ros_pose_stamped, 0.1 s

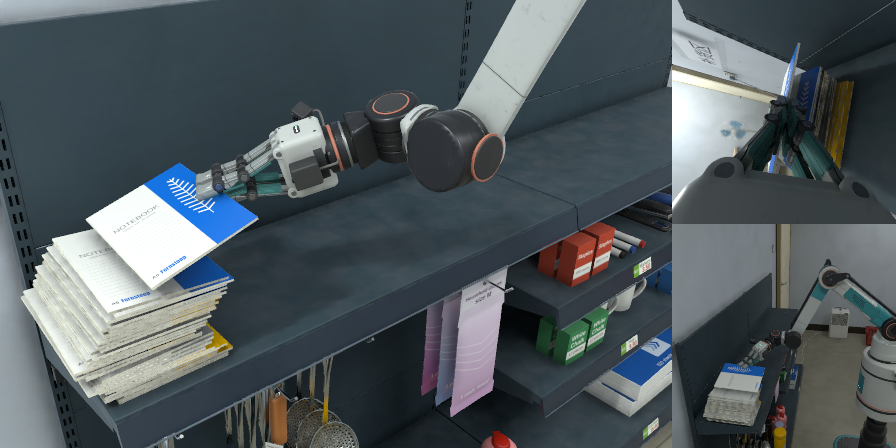R 763 239 189, 49 82 -29, -1 -32 -95, 3. Camera 34 617 555, 69 -55 -46, -63 -78 0
pose: {position: {x: 0.7628, y: 0.2393, z: 0.1895}, orientation: {x: -0.788, y: 0.152, z: -0.202, w: 0.562}}
gripper: {position: 0.0032}

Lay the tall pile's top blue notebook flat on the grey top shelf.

pose: {position: {x: 0.7627, y: 0.2344, z: 0.2010}, orientation: {x: -0.786, y: 0.151, z: -0.203, w: 0.564}}
gripper: {position: 0.0003}
